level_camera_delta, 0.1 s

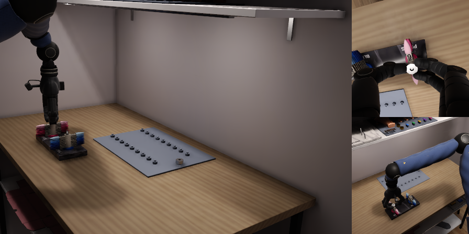R -446 457 1397, 0 100 0, -35 0 94, 13, tips 0 -18 158, 15 17 160, -15 17 159. Base. Camera 534, 1 29 96, 100 -3 0

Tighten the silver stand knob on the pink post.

R499500499500549500487t500504498i500497498m500495497 B500500500
